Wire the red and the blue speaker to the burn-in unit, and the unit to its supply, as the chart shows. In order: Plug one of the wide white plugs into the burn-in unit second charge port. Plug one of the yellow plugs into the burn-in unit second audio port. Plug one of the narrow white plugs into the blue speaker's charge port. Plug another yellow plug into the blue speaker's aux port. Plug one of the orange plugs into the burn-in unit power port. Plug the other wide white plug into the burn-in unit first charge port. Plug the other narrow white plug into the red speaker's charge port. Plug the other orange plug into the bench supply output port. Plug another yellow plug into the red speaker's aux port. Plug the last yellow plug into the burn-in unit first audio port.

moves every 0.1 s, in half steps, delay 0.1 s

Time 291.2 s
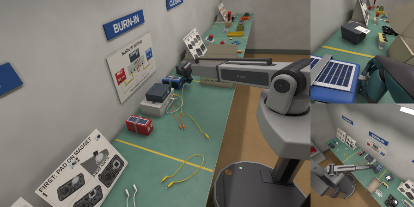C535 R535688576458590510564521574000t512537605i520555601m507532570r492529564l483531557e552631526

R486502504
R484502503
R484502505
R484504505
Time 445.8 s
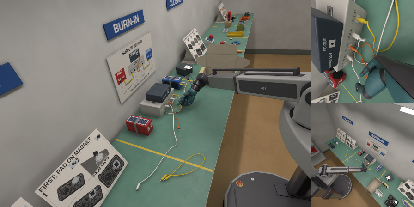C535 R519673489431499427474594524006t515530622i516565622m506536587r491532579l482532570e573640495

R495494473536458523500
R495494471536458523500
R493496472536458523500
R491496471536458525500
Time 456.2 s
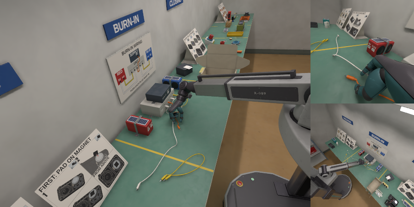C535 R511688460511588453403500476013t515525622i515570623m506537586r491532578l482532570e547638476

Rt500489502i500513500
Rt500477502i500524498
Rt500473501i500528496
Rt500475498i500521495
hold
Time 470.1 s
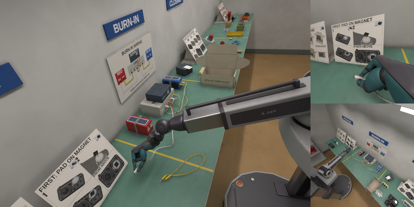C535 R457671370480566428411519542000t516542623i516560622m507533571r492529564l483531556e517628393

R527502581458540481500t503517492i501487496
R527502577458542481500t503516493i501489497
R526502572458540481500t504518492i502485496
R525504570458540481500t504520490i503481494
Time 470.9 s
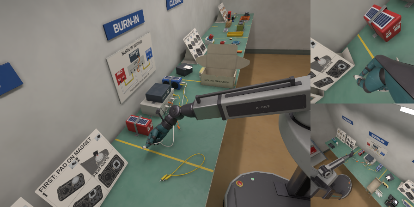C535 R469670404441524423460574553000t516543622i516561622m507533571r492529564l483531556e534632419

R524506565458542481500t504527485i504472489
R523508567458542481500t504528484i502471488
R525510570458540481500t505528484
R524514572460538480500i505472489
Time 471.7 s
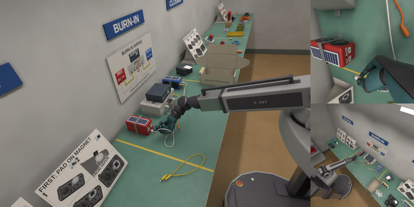C535 R478675434409507458503599510000t516543622i516561622m507533571r492529564l483531556e543636437

R504524525489510494500
R499524516t502523489i504479493
R498524512500502500500t501515494i501487496
R498516506500502500500
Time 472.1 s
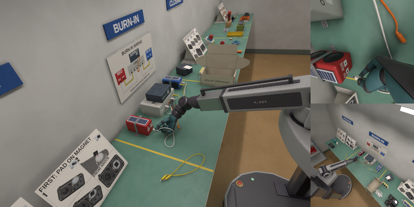C535 R478680439407507464506600502000t514543622i519561622m506533571r492529564l483531556e543640440

hold
hold
hold
hold
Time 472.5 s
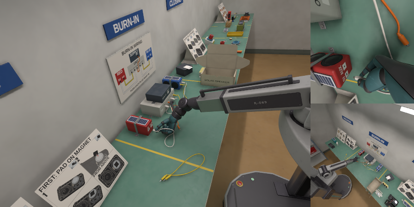C535 R478682439407507465506600502000t514543622i516561622m506533571r492529564l483531556e543641440

R494504504494500500500t503517492i502485496
R489506507489502501500t504519491i503483495
R485508507485502501500
R485508507482502502500i503482495
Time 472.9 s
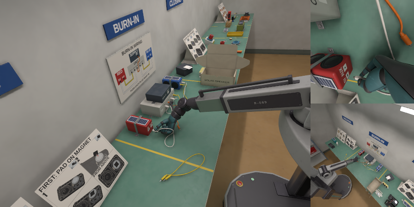C535 R477683440406504465506600495000t514543622i516562622m506533571r492529564l483531556e542643442

R487506508484502503500
R489504507489502502500
hold
hold
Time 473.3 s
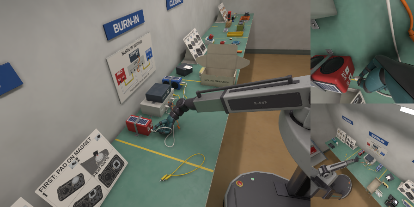C535 R474683441406499466504599487000t514542622i517560622m506533571r492529564l483531556e540645445

hold
R496502501505506498500t504522490i503481494
R493502502510512497500t504523489
R493500502
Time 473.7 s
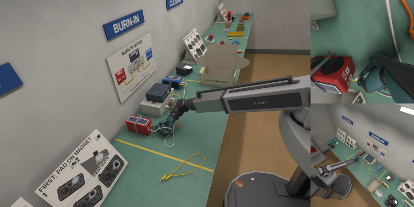C535 R474684442405501470505599490000t514543622i518560622m506533571r492529564l483531556e540645443

R493500502i501480493
R492500504
R492500504
R492500504
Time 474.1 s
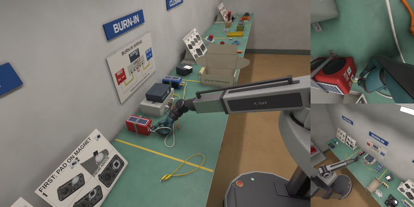C535 R472684442404502471505599491000t514543622i516561622m506533571r492529564l483531556e539645443

hold
R495500502
Rt506527486i504475491
R497500501t506524488i504478492
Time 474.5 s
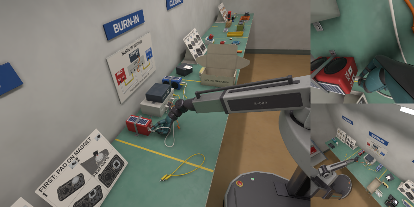C535 R472684442404502471505599491000t513543622i516561622m506533571r492529564l483531556e538645443

Rt507528485i505473490
Rt507531482i504468486
Rt507535478i505464483
Rt507528484i505473489m501499498l500499500
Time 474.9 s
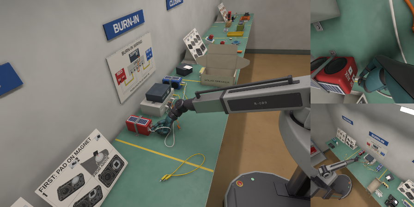C535 R472684442404502471505599491000t513544622i516561622m506533571r492529564l483531556e538645443

Rt506521489i504480493
R499500502492496497500t507524488i504476492l500500501
R501498503486490493500t507528484i504471488m500499499
R499498502487488494500t507532481i505466485
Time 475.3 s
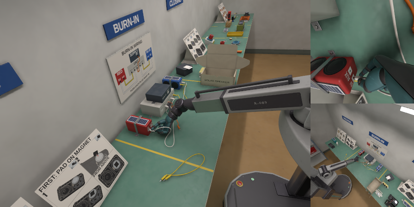C535 R472683442405502469506599487000t514543622i516561622m507533571r492529564l483531556e538645444

R497500501t508536476i507464482
R495502502496498499500t507533480i506468486
R490502503t506525487i504476491m501499498r500500498l501500499
Ri504477492l501500500
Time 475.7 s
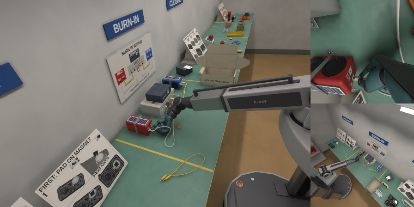C535 R472683443406503465509598482000t513544622i517561622m507533571r492529564l483531556e536644448

Rt507528484i504472489
Rt508532481i506468486m500499499r499500500
Rt509536477i507463482
Rt510540472i509458477l500500502
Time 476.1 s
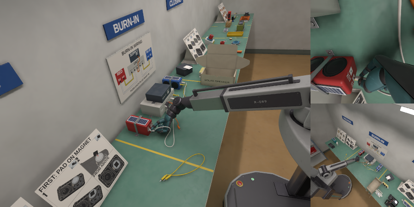C535 R472683443406503465509598482000t513544622i516561622m506533571r492529563l483531555e535644448

R490500503498500499500t511541470i509457476
R487500506496500499500
R487500506t511540471
Rt512539472
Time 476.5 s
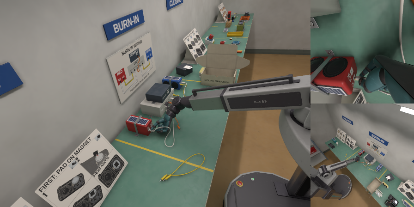C535 R471683443406503465510598481000t511545621i516562622m506533571r492529564l482531556e534645449

hold
hold
R487498506500502500500
R487496508
R484496509
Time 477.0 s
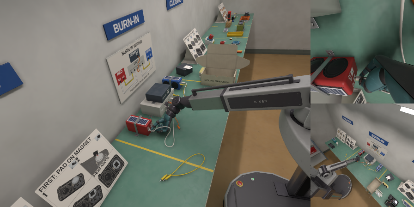C535 R471683443406503465511597480000t511546621i516562622m506533571r492529564l482531556e534644449

R484498509
R484498509t514537474i510455475
R485498506
hold
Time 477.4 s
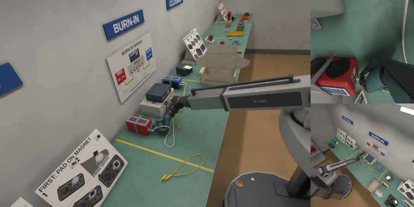C535 R470683444406503465511597480000t510546620i516562622m506533571r492529564l482531556e533644450

hold
hold
R492500504
R498502499
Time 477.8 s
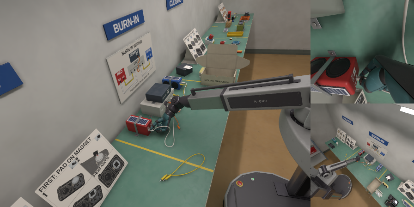C535 R470683444406503465511597480000t511546620i516562622m506533571r492529564l482531556e533644450

R501502498
R503502497
R503502497
R503502499t512533479i507462482r500500498l501500500
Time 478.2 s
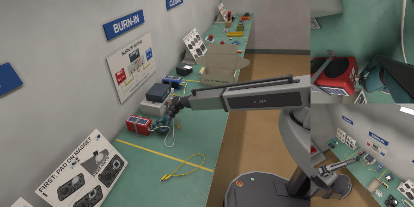C535 R470683444406503466510598480000t512545621i516562622m506533571r492529564l482531556e534644449

Rt512532480i507464483
Rt512536476i508460479r500500499
Rt510530482i506467485
Rt503511495i501488497m500500499
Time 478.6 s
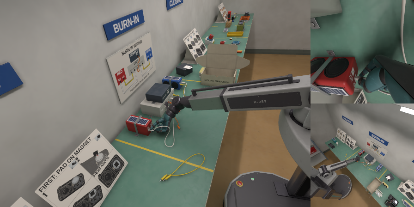C535 R470683443406503466510598480000t513544622i517561622m506533571r492529564l483531556e534644449

R502502501t500500499i500501500m499500500r499500500l500500501
R509502503t500500499i500501500m499500500r499500500l500500501
R519500506i500502500m501500500r500500499l500500501
R528498510t500501499m501500500r501500500l501500500
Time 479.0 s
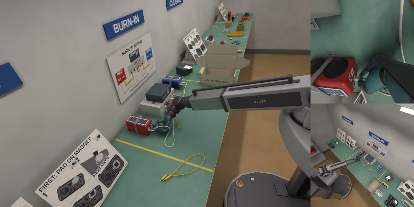C535 R472683444406503465510598480000t512541622i516562622m506533571r491529564l482531556e535645449

R536494512t501499500i500503501
R549484512t501493500i500505500m500500504r500500503l501500504
R556474511t501490501i499503501m500501505l500500505
R544472507t501492501i499500500m500502511r499501509l500501510
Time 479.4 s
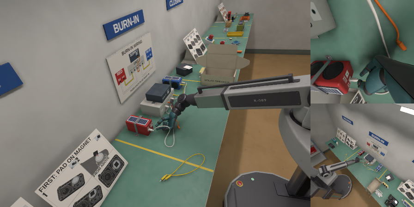C535 R481681446406503466510598480000t513538621i516566623m507533573r492529566l483531558e543643451

R524478504m500502507l500501506
R508488503t501498500i500498500m500502508r499501504
Ri500498500m500501506r500501503l500500505
R497498501i500498500r500501503
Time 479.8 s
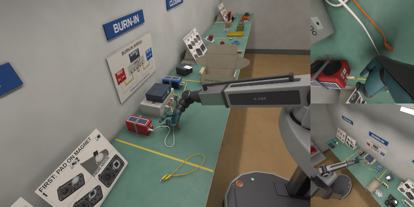C535 R486677447406503466510598480003t514532622i516565623m507536584r491530574l482531566e549638451

Rr500501503
Ri500499500r500501502l500501502
hold
Rl500501501
R498502499l500501501
hold
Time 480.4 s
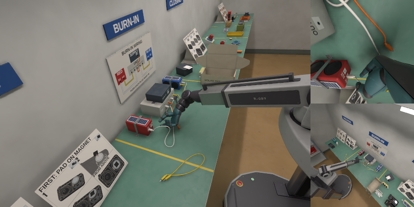C535 R486677447406503465510598480003t515532622i516563622m507536586r492531578l482532570e549638451

hold
hold
R502480501503496503500
R506462502508490507500
R511460504516478514500
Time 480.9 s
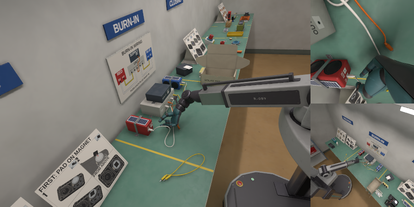C535 R486674447407502464509598482003t515532622i516563622m507536586r492532578l482532570e549635451

R516466508526468522500
R520472509533462526500
R523476508536458529500
R525480508536456529500
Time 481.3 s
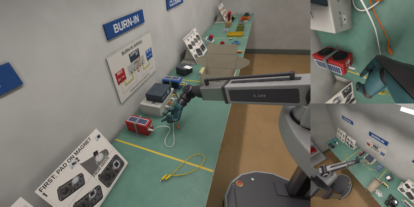C535 R491667447419498442495600504003t515532622i516563622m507536586r492531578l482532570e552632457

R525482508536458529500
R525482508533462526500
R525484507528466522500
R521486505523472519500
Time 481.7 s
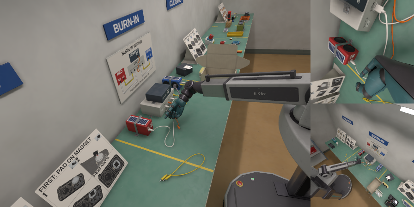C535 R497663448440501420470593524003t515532622i516563622m507536586r492531578l482532570e555630463

R516488503516480514500
R508492501508490507500
R502498501
hold
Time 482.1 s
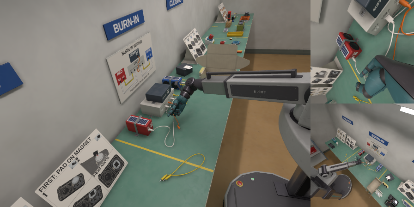C535 R501661448450505414460587529003t515532622i516563622m507536586r492532578l482532570e556629464

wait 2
Rt500496501i499506500
Rt500483503i499519501
Rt500469502i500532498
Rt501468500i500532496
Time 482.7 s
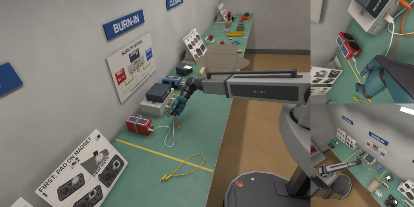C535 R501661448450505414460587529019t515522624i515576623m507536586r492532578l482532570e556629464

Rt501474497i501522495
Rt500485497
hold
hold
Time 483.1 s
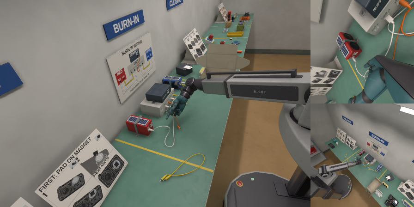C535 R501661448450505414460587529062t515492622i515603619m507536586r492531578l482532570e556629464

R502506505506492506500t500502500i500498500
R504512512517482512500t500506500i500495501
R507514517524472517500t500510500i500493502
R508514520531466521500t500511500i500491503
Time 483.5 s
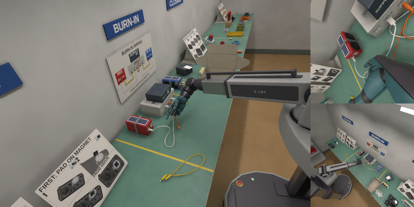C535 R502662450457510410452582532059t515494622i516600619m507536586r492531578l482532570e555630468

R508514520536462525500t500510498i499491501
R509514518537458528500t500511491i499489494
R507514517537458528500t500511487i500489488
R506514515537458528500t501509488i502490485
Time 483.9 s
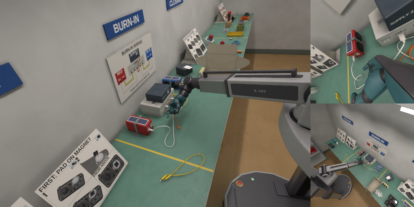C535 R505666454481528406428561533037t515509617i515587618m507536586r492532578l482532570e552631474

R504514512537458528500t501509491i502490489
R505516510538456526500t501509495i501490495
R506516508538456526500t501510496i501490498
R504518508537458528500t501510498i500495500
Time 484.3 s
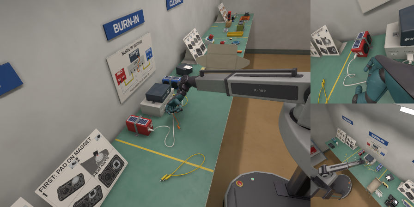C535 R507670457503552415409537520019t516521605i517574606m507536586r492532578l482532570e548630477

R504518506539458528500t501503499i501495500
R505520504539458528500t501502500i501495500
R504524501537458528500
R504526501537458528500t500502500
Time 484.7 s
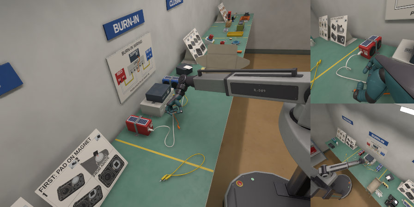C535 R509675458513576436401514497010t518527604i518567605m507536586r492531578l482532570e546629476

R502528501536462525500t500501500
R502530501531468521500t500502499i501496498m500500499r500499499l501500500
R502534501519480513500t500500499i499500500m500501500r499500500l500500501
R502536501507490504500t500501500
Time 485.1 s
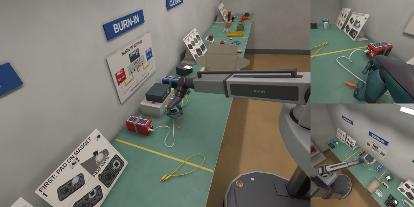C535 R509682459512591459404501472006t518529604i519564604m507536586r492531578l482532570e545632473

R499524502i499502501l500500501
hold
hold
R500500500
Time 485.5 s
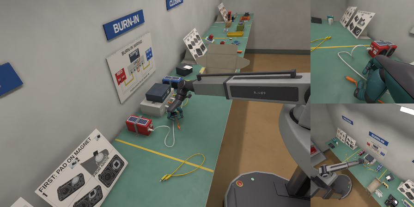C535 R510686460513591461405500470007t518530604i518565605m507537586r491532578l481532571e545634473

R501504498
R505514485496502499500
R510524472492502497500
R510532470492500499500
R507534473492500499500
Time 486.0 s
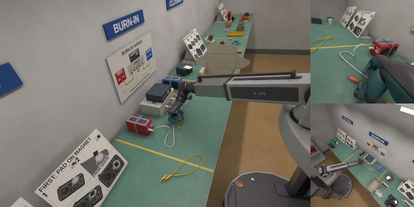C535 R511690455513590458404500471007t518530604i518565605m507537586r491532578l481532571e547639470

R504532482494500498500
R504528489496500499500
R502516494
hold
